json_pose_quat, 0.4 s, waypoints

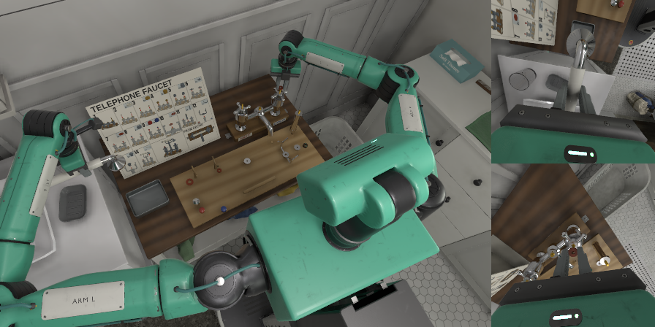R 706 -242 205, -1 0 -100, -39 -92 0, 17. L 506 498 343, 0 0 -100, -99 -13 0, 23. Base. Camera -6 270 1141, 41 -23 -88, -38 -92 7
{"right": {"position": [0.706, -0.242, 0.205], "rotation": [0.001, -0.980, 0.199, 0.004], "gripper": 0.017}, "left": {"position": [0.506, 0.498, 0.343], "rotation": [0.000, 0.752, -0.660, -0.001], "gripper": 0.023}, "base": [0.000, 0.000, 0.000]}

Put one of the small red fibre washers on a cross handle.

{"right": {"position": [0.705, -0.242, 0.198], "rotation": [0.002, -0.980, 0.200, 0.003], "gripper": 0.000}, "left": {"position": [0.506, 0.498, 0.344], "gripper": 0.000}}
